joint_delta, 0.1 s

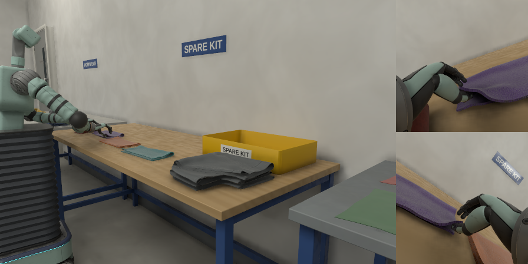R joints 47 34 -76 105 -8 -85 132, 506 -36 33, 60 22 -77, 79 -6 61, 21, tips 13 23 104, 18 56 105, 4 56 105. L joints 12 45 -34 114 -7 -49 109, 501 207 34, 53 -36 -77, -84 -31 -44, 24, tips 13 -21 104, 18 -58 105, 4 -57 105. Torso joints 252. Base. Camera -74 -1925 349, 56 81 -16, 82 -57 0

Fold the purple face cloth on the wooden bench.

R486508503525501487494501t500500500i500500500m500500500 L490514500524514491492499t500501500i500499500m500499500 B500500500
